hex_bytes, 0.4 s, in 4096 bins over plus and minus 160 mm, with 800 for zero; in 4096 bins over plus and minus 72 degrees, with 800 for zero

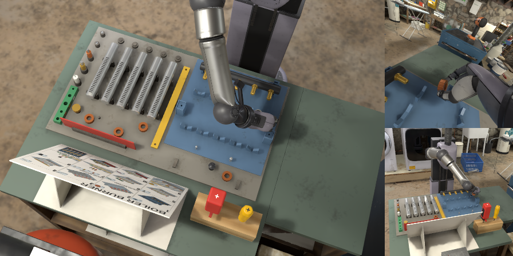R 255 1246 558, 24 89 39, 92 -9 -37, 14, tips 13 20 105, 13 56 105, 5 37 53, -9 36 47. Base. Camera 1344, 2 92 39, 100 -3 0

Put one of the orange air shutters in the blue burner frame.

91278DA6E7D49BE7A0FFB800800800800800800800800800800800800800800800
